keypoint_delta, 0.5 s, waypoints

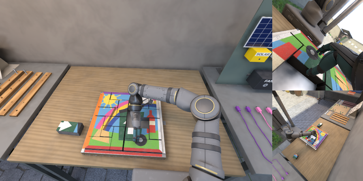R 5 614 307, -1 97 -23, -6 -23 -97, 67, tips 13 -1 104, 18 79 106, 3 79 105. Base. Camera 670, 0 71 70, 100 0 0

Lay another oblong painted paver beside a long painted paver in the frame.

R546474505504498500481504511t500502501i500502500m500502500 B500500500
